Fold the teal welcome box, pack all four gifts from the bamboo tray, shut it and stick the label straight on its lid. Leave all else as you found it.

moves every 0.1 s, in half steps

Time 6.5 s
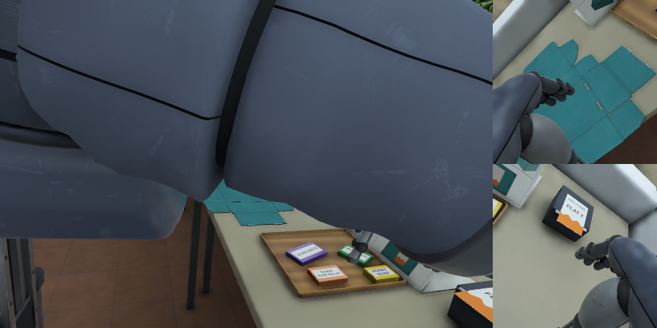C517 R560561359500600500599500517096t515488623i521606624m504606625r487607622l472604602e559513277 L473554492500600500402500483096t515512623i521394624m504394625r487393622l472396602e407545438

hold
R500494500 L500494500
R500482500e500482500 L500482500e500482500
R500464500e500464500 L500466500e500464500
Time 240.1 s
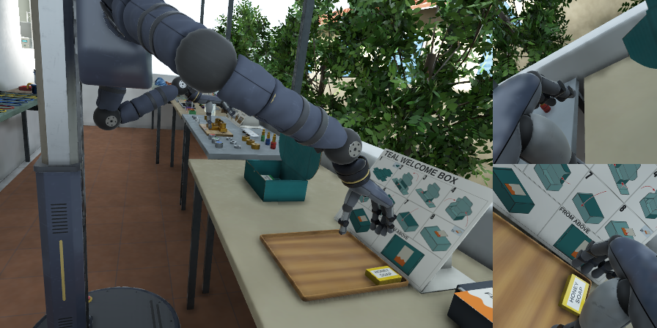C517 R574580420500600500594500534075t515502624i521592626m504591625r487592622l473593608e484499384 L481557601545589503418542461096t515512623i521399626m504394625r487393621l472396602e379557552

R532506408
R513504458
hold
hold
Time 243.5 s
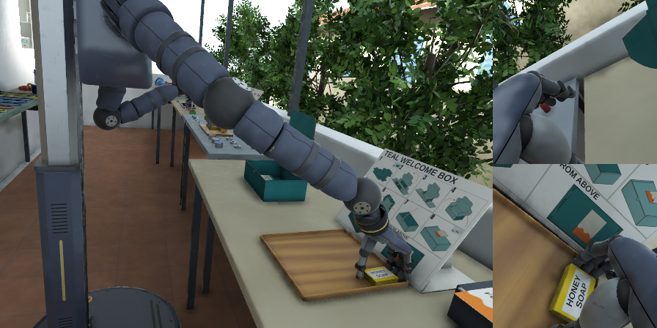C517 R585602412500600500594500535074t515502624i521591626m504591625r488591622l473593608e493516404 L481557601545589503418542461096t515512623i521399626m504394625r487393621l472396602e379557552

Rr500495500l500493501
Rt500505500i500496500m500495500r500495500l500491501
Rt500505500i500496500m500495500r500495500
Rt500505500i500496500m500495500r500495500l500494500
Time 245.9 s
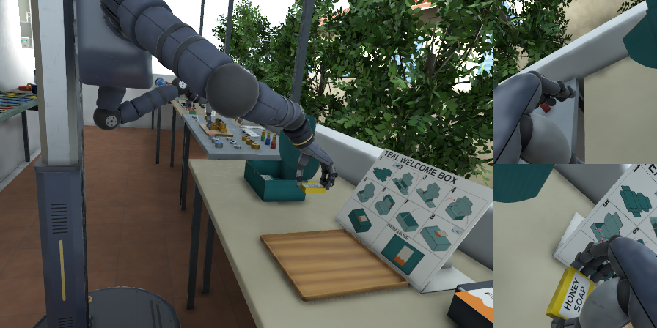C517 R555576481500600500595500530060t516510624i521585626m504585625r487584622l473582609e494510400 L481557601545589503418542461096t515512623i521399626m504394625r487393621l472396602e379557552

R451500630501502502500e529546585
R450502629e526544593
R450502629500502500500e521542601
R455504626e517538608
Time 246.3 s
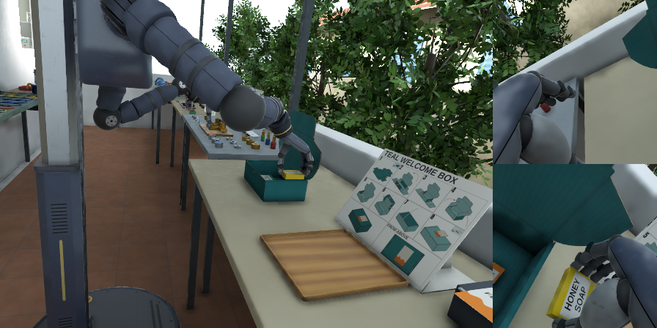C517 R544576508500600500596500528060t515510624i521585626m504585625r487585622l473582609e500520420 L481557601545589503418542461096t515512623i521399626m504394625r487393621l472396602e379557552

R458510624500502500500e511532611
R469522618e504528611
R477532608e495524607
R488524572e493514571
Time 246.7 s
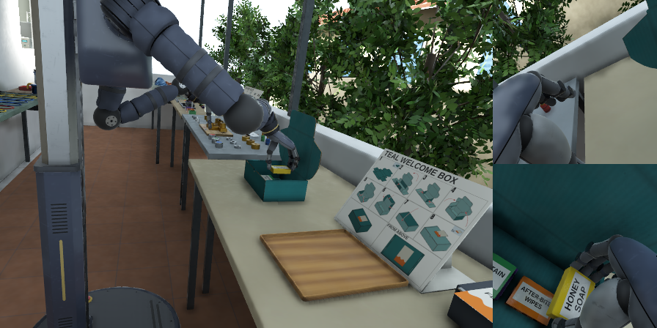C517 R538581533499600500596501528060t515510624i521585626m504585625r487585622l473582609e501526443 L481557601545589503418542461096t515512623i521399626m504394625r487393621l472396602e379557552

R495508528
hold
hold
hold
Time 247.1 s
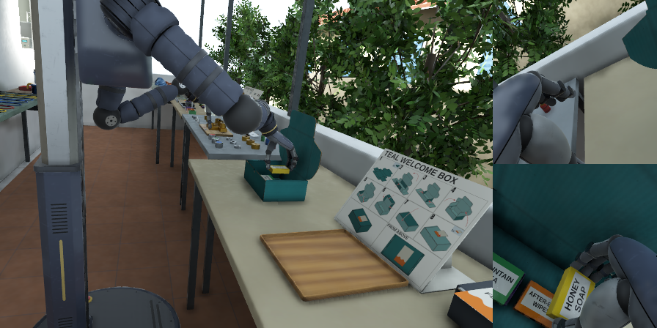C517 R538581534500600500596500528060t515510624i521585626m504585625r487585622l473582609e500527447 L481557601545589503418542461096t515512623i521399626m504394625r487393621l472396602e379557552

hold
hold
R500500500
Rt501518498i499491499m501493499r501497500
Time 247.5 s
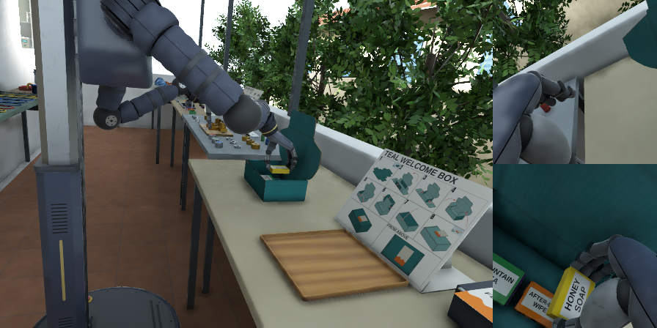C517 R538581534500600500596500528060t515510624i521585626m504585625r487585622l473582609e500527447 L481557601545589503418542461096t515512623i521399626m504394625r487393621l472396602e379557552

hold
hold
hold
hold
hold
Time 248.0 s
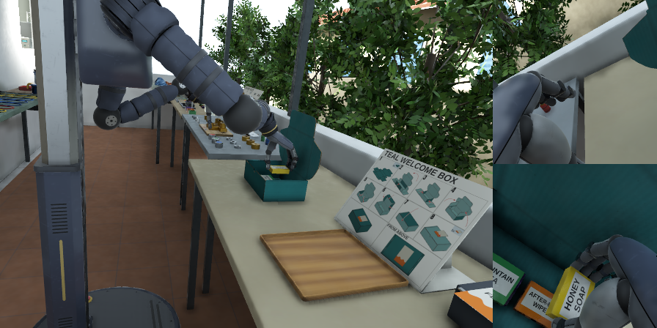C517 R538581534500600500596500528060t515510624i520585625m504585625r488584622l473582609e500527447 L481557601545589503418542461096t515512623i521399626m504394625r487393621l472396602e379557552

hold
R498530501
R499560503500502500500
R498566501
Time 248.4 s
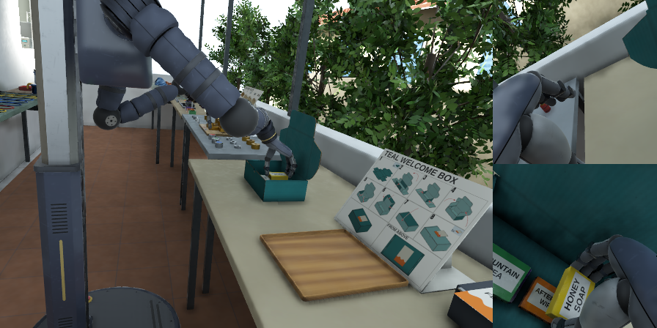C517 R538590534499600500596501527060t515510624i520585625m504585625r488584622l473582609e499529448 L481557601545589503418542461096t515512623i521399626m504394625r487393621l472396602e379557552

R499554503
R498542501
R500530500
R500516500
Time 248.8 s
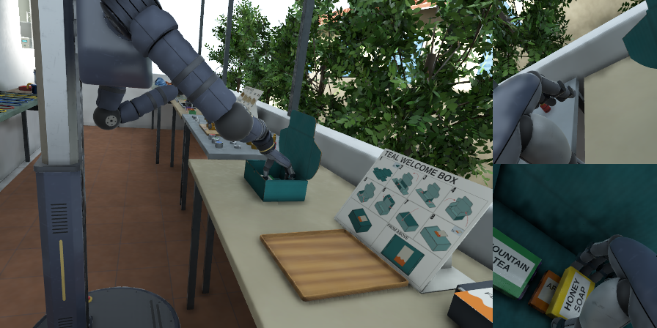C517 R538598534500600500596500527060t515510624i520585625m504585625r488584622l473582609e496532450 L481557601545589503418542461096t515512623i521399626m504394625r487393621l472396602e379557552

hold
hold
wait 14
Rt499518498i500491500
hold
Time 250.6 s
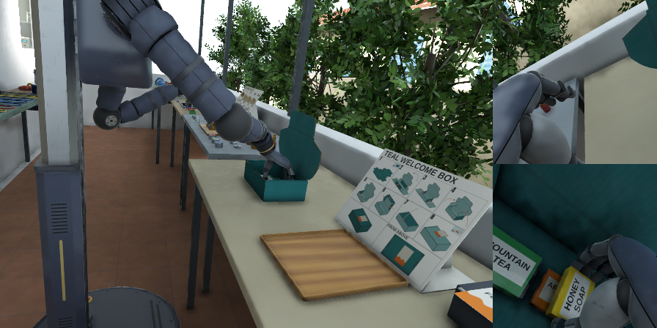C517 R538598534500600500596500527060t515510624i520585625m504585625r488584622l473582609e495532450 L481557601545589503418542461096t515512623i521399626m504394625r487393621l472396602e379557552

hold
hold
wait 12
Rt500515499i500493500m500495499r500498500 Lt500492502i500501500m500504500r500504500l500502501
Rt500506500i500497500m500498500r500499500 Lt500483502i500509500m500512500r500512500l500509504
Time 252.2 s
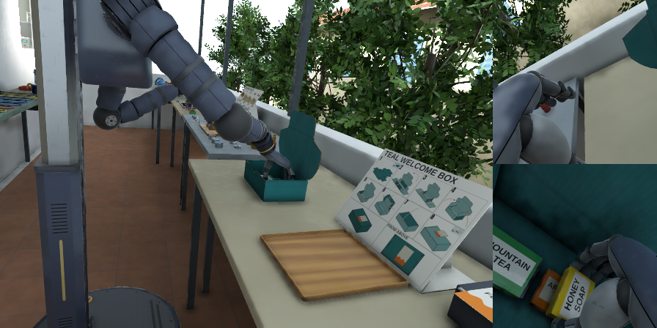C517 R538598534500600500596500527060t515510624i521585625m504585625r488585622l473582609e495532450 L481557601545589503418542461096t515511623i521400626m504395625r487394621l472396603e379557552

Rt500499500i500501500m500501500r500501500l500501500 Lm500512500r500512500l500508504
Rt500498500i500502500m500502500r500502500l500502500 Lt500489500i500506499m500512500r500512500
Rt500497500i500503500m500503500r500504500l500504500 Lt500491499i500507499m500512500r500512500l501508503
Rt500496500i500504500m500504500r500505500 Lt500490499i500510499m500512500r500512500l501515503
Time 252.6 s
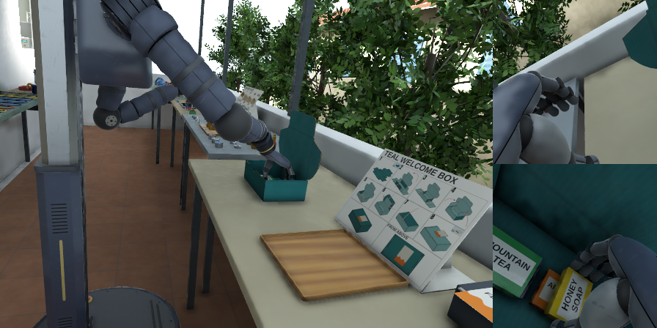C517 R538598534500600500596500527065t515507624i521587625m504587625r488587622l473584609e495532450 L481557601545589503418542461067t515493625i521411626m504411625r488411622l472406607e379557552

Rt500494500i500505500m500505500r500505500l500508499 Lt500489500i500510500m500512500r500512500l500518502
Rt500496500 Lt500489500i500512500m500512500r500512500l500513500
Rr500502500 Lt500491500i500512500m500511500r500511500l500509500
Rl500502499 Lt500499500i500502500m500501500r500504500l500503500
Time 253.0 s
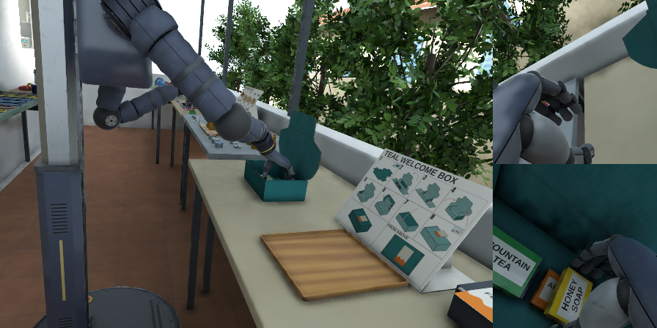C517 R538598534500600500596500527075t515502624i521592625m504592625r488592622l472592608e495532450 L481557601545589503418542461036t515479624i521427625m504428625r488428622l473426609e379557552

Lt501487498i500506499m500504499r500503500l500503500
Lt500497500i500504500m500503500
Rl500499501 Lt500496500m500502500
Lt501485496i500510498m500506499
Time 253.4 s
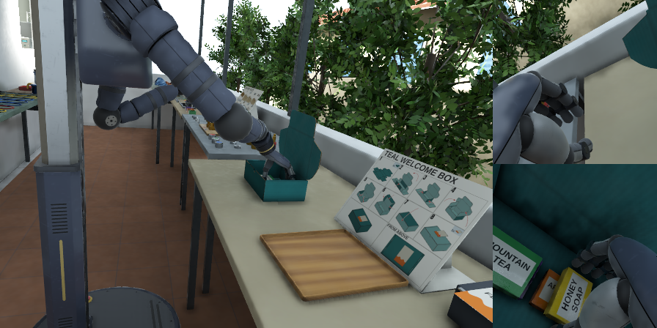C517 R538598534500600500596500527075t515501624i521592625m504592625r488592622l472593608e495532450 L481557601545589503418542461027t516473624i521431625m504430625r488430622l473428609e379557552

R500496500l501500500e506494499 Lt499502500i501500500m500501500
R500462500l500501500e516484491 Lt499506501
R500424496e523476480 Li500495501
R507402475508500502500e525470448
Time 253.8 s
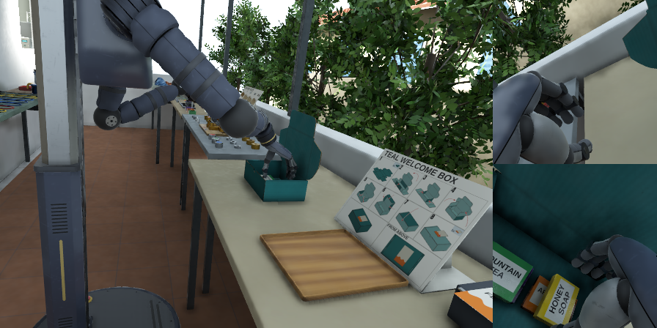C517 R538587534500600501596500527075t515501624i521592625m504592625r488592622l472593608e498530448 L481557601545589502418542461029t515475624i521431625m504431625r488430622l473428609e379557552

R513402446519500505500e519468413 Lm500499500
R520410415530500508500e506466374
R526420393537500511500
R534424388540500514500
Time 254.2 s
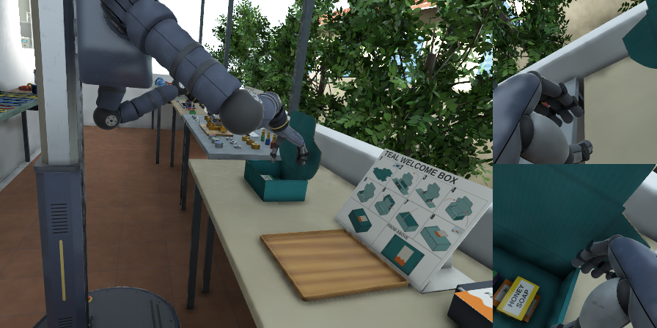C517 R543569516494597523596499527075t515501624i521592625m504592625r488592622l473592608e500522424 L481557601545589502418542461030t515475624i521431625m504431625r488430622l473428609e379557552

R544426396544498516500
R564430419546498515500
R586436445547500514500
R604440468547500514500
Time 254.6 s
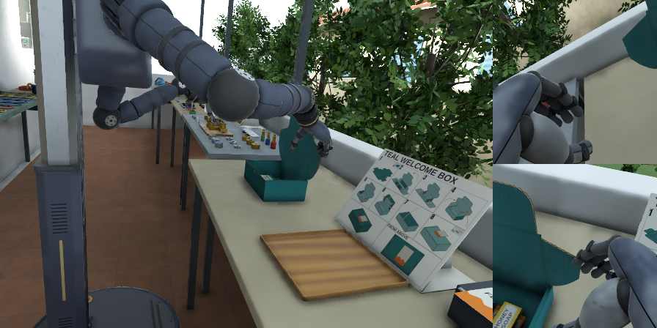C517 R554555503485585550596501528075t515501624i521592625m504592625r488592622l473592608e495512403 L480557601545589503418542461030t515475624i521431625m504431625r488430622l473428609e379557552

R610446478546502512500
R576464488532502507500
R528488496514502504500
hold
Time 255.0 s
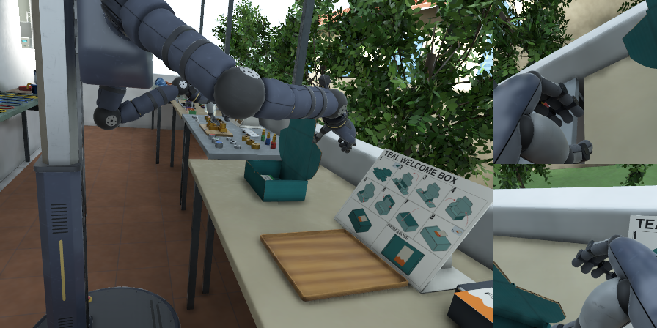C517 R570547500480570568596500527075t515501624i521592625m504592625r488592622l473592608e497511405 L481557601545589503418542461030t515475624i521431625m504431625r488430622l473428609e379557552

hold
R498500501
hold
R501502502
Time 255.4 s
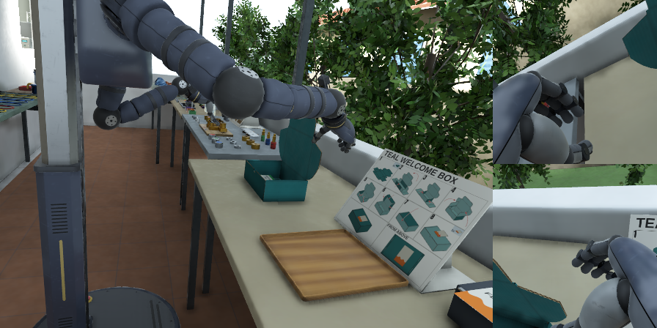C517 R569547500481570568596500527075t515501624i521592625m504592625r488592622l473592608e497511405 L481557601545589503418542461030t515475624i521431625m504431625r488430622l473428609e379557552

R501502502
hold
hold
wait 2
L503498498
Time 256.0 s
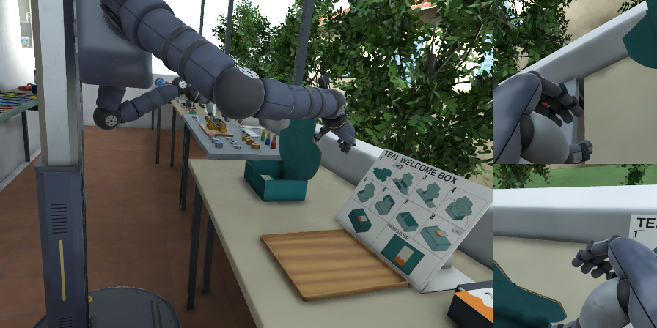C517 R570547500481570568596500527075t515501624i521592625m504592625r488592622l473592608e497512405 L481557601545589503418542461030t515475624i521431625m504431625r488430622l473428609e379557552

L509496495500504496500
L516492491502508492500
L520488491504510491500
L527482487505514488500e510504510
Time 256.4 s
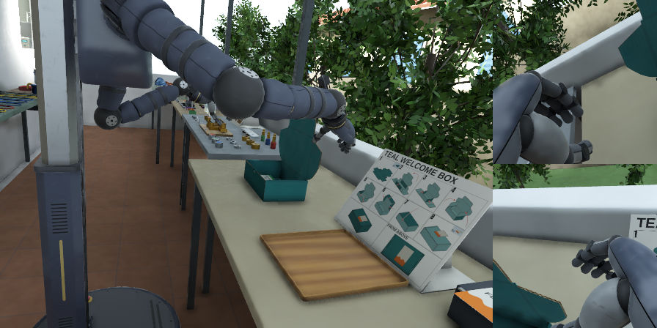C517 R569547500481570568596500527075t515501624i521592625m504592625r488592622l473592608e497512405 L484555600549587502419546465030t515475624i521431625m504431625r488430622l473428609e379557553

L532478484503516485500e512504509
L537474481505516481500e513502511
L541470479506518478500e515502514
L543464478507520475500e516502516
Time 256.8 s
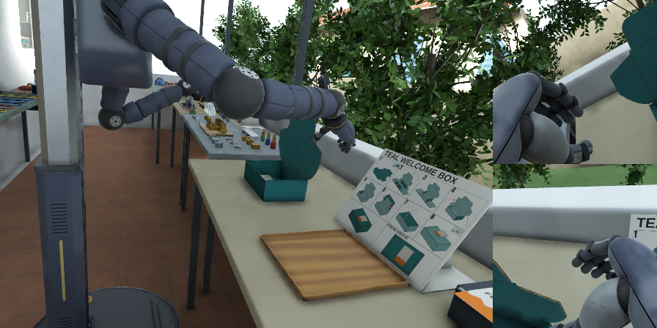C517 R570547500481570568596500527075t515501624i521592625m504592625r488592622l473592608e497512405 L492550595560580498422558477030t515475624i521431625m504431625r488430622l473428609e382558555

L545458478506518471500e518502519
L545454478505518469500e518502519
L545450481504516467500e522502522
L543444487505512465500e525500523
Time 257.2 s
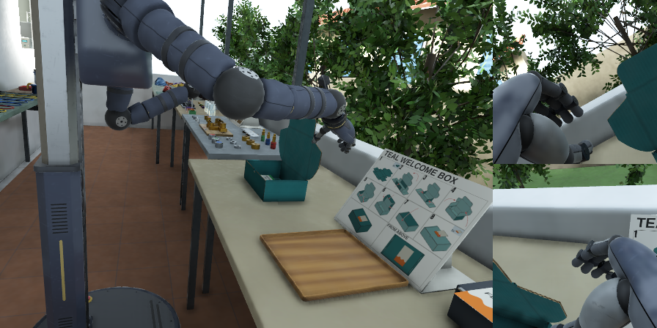C517 R570547500481570568596500527075t515501624i521592625m504592625r488592622l473592608e497512405 L502539591575565492434575490030t515475624i521431625m504430625r488430622l473428609e387558560

L543442491504510463500
L540442498502506464500
L540444505501500465500e528498525
L538446513499496466500e528496528
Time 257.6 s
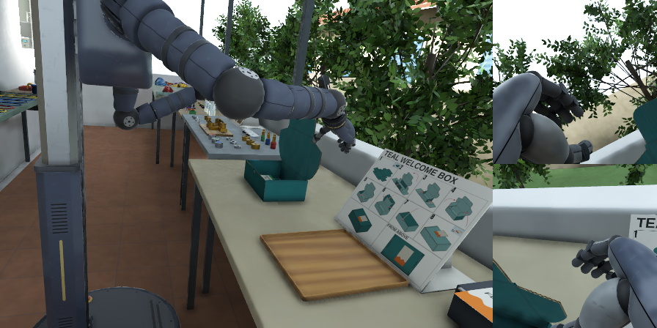C517 R570547500481570568596500527075t515501624i521592625m504592625r488592622l473592608e497512405 L512526590590543490456590494030t515475624i521431625m504430625r488430622l473428609e393558565

L536450523495492468500e529494530
L537456532491488473500e530494529
L537464541490484478500e533492529
L539476547489482485500e533492529
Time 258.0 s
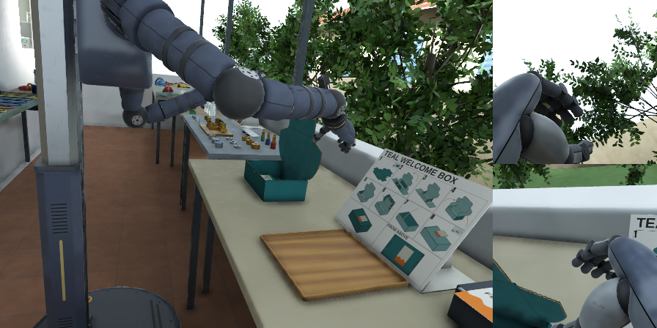C517 R570547500481570568596500527075t515501624i521592625m504592625r488592622l473592608e497512405 L520516597597524496476596486030t515475624i521431625m504430625r488430622l473428609e399556572

L541488550489478493500e533490529
L541502555486476499500e533488529
L544516556483478507500
L545530555484478516500e531484530
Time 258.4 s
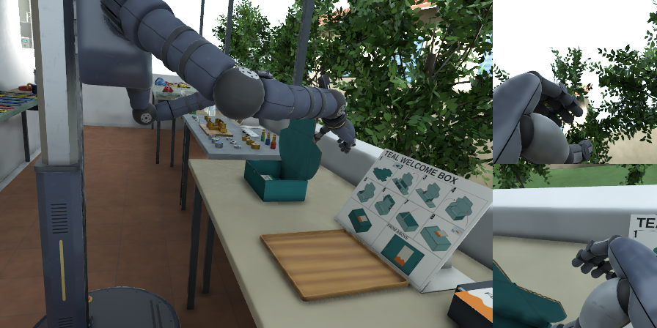C517 R570547500481570568596500527075t515501624i521592625m504592625r488592622l473592608e497512405 L528515607597522508480595475030t515475624i521431625m504430625r488430622l473428609e406554578

L543542551485480522500e531484530
L542556545485484530500e530482531
L540566537486488536500e530482531
L537572527486494540500e530480531
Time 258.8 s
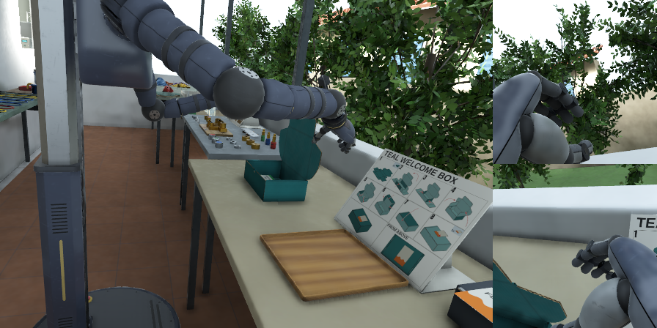C517 R570547500481570568596500527075t515501624i521592625m504592625r488592622l473592608e497512405 L539528619588544517465585460030t515475624i521431625m504430625r488430622l473428609e413550585

L532574516486500543500e527478531
L527570507485504541500e527476531
L521564500481508539500e526476529
L517556493477512536500e526476529
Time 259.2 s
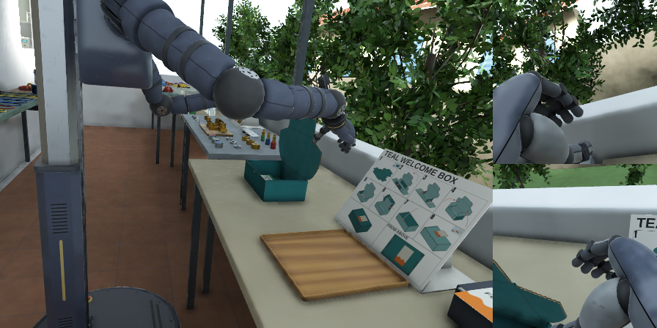C517 R570547500481570568596500527075t515501624i521592625m504592625r488592622l473592608e497512405 L544545621571570508441565452030t515475624i521431625m504430625r488430622l473428609e419545591

L514546485472514532500e525474527
L510536481469516527500e524474525
L508528477467516524500e523474524
L504518475469516523500e523474524
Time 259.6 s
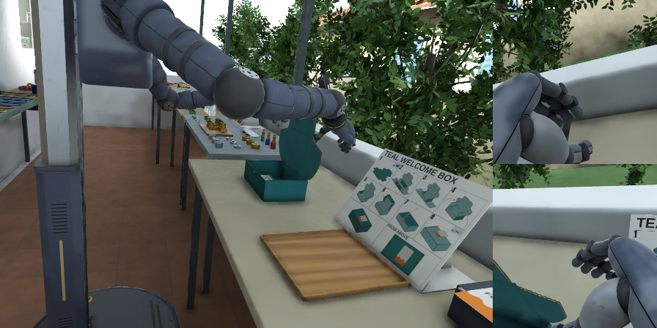C517 R570547500481570568596500527075t515501624i521592625m504592625r488592622l473592608e497512405 L546554616554583484424540448030t515475624i521431625m504430625r488430622l473428609e424540596

L502510471470518520500
L500504472472520516500
L496498472474518515500
L494492473475518512500
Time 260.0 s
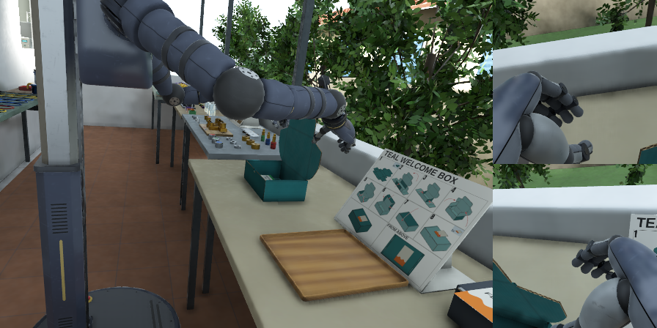C517 R570547500481570568596500527075t515501624i521592625m504592625r488592622l473592608e497512405 L546556610541583463414521453030t515475624i521431625m504430625r488430622l473428609e428535600

L494488473478518510500e513478515
L494486478479516508500e511476519
L493484481481516507500e509480516
L493484483482514506500e509484511
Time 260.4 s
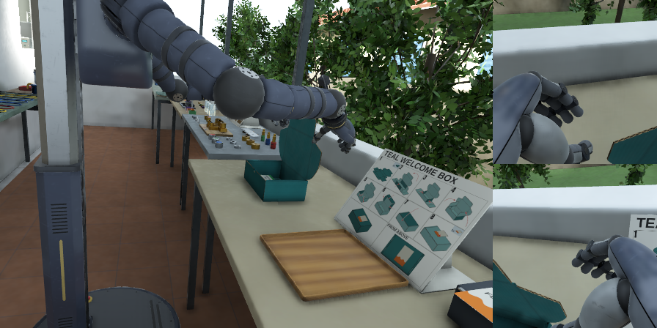C517 R570547500481570568596500527075t515501624i521592625m504592625r488592622l473592608e497512405 L544553603528578443407506463030t515475624i521431625m504430625r488430622l473428609e431531603

L493482483486512504500e509486508
L494484485488512503500e507488508
L494486490489510502500e506490506
L496488493492506502500e505492504
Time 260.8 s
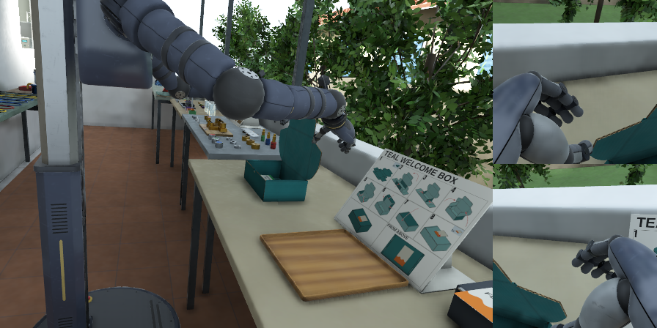C517 R569547500481570568596500527075t515501624i521592625m504592625r488592622l473592608e497512405 L542549600521572434404501470030t515475624i521431625m504430625r488430622l473428609e432528605

L498490497496504500500e502494503
hold
L497498499498502501500
hold
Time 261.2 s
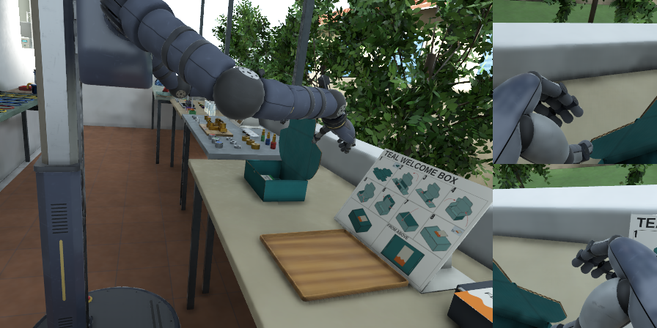C517 R570547500481570568596500527075t515501624i521592625m504592625r488592622l473592608e497512405 L542548599519571432404500473030t515475624i521431625m504430625r488430622l473428609e433527606

hold
hold
R493518516t500507500i500493500m500493500r500493500l500492501 L506518483
R489534532t500512500i500488500m500488500r500489500l500488501 L511534468500498500500
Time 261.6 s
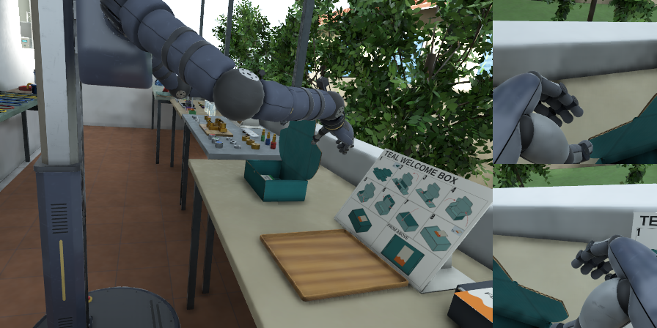C517 R569549502481570568596500527072t515503625i521590626m504590626r488590622l473589609e497512406 L542549598519571432404500473030t515475624i521431625m504430625r488430622l473428609e433528605

R489542541500502500500t500511500i500489500m500488500r500489500l500489500e504516523 L513544458
R491542540t500511500i500488500m500488500r500488500 L514542460
R490542538498502501500t500510500i500488500m500488500r500488500l500492499 L514542460
R489538537498502501500t500510500i500495500m500494500r500495500l500496500 L511536463500498500500
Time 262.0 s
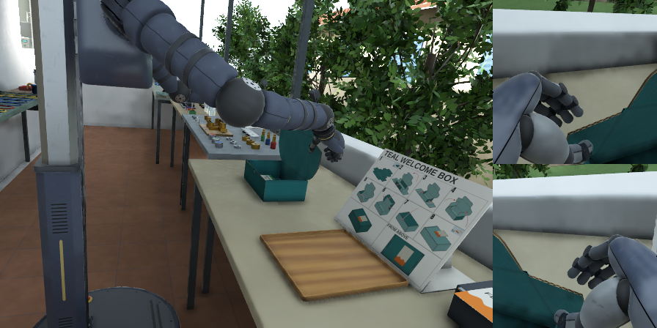C517 R567559511481571568597501526037t515519625i521572626m504572626r488573622l473574609e498516412 L545559588519571432404499472030t515475624i521431625m504430625r488430622l473428609e434532600

R492522523500502500500t500503500i500496500m500496500r500496500l500495500 L507524475
R498508508t500503500l500498500
R500500500t500505499i500495499m500497499
Rt500502500i500499500m500499500
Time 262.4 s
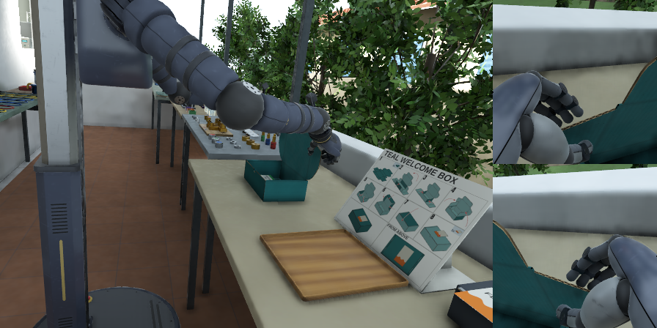C517 R566561513482571568597501525028t515525624i521568625m504569625r488570622l473572609e498518414 L546561586520571432404499471030t515475624i521431625m504430625r488430622l473428609e435533598

hold
Rm500501500
R499498498
R499496498 L498498501
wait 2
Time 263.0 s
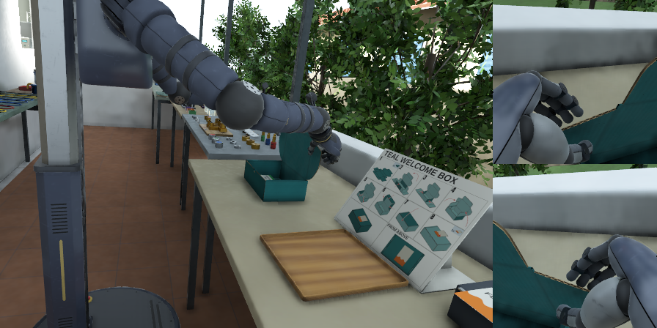C517 R566560513482571568597501525030t515524625i521569626m504569625r488570622l473572609e498518414 L546561586520571432404499471030t515475624i521431625m504430625r488430622l473428609e434533598

hold
Rt500505500i500495500m500496500r500495500l500496500 Lt500496500i500504500m500504500r500504500l500504500
Rt500506500i500494500m500495500r500494500l500495500 Lt500495500m500505500r500505500l500505500
R500500500t500506500i500494500m500495500r500494500l500495500 Li500505500m500505500r500505500l500505500
Rt500505500i500494500m500495500r500494500l500495500 Lt500496500i500505500m500505500r500505500l500505500
